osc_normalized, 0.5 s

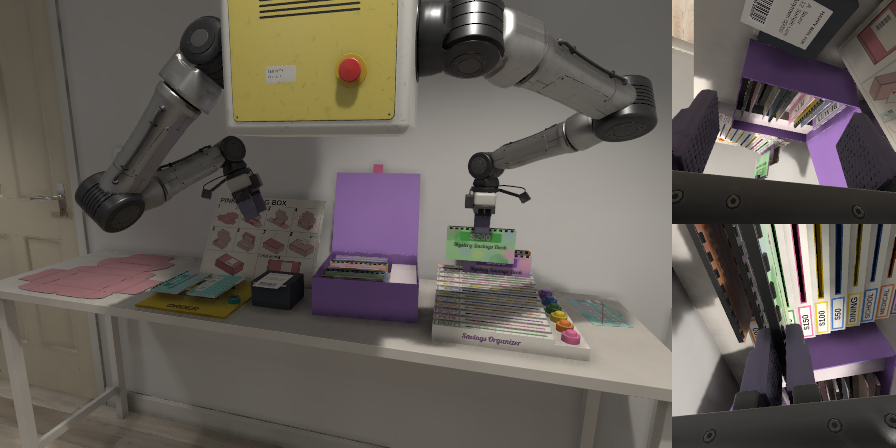R 445 -313 1026, 0 0 -100, -100 1 0, 8. L 290 291 1073, 9 -38 -92, 97 24 0, 94. Base. Camera -679 -203 1253, 95 26 -20, 26 -96 0

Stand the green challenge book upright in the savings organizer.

[0.024, -0.275, -0.233, -0.009, -0.003, -0.014, 1.00, 0.000, 0.000, 0.000, 0.000, 0.000, 0.000, -0.99, 0.000, 0.000, 0.000]
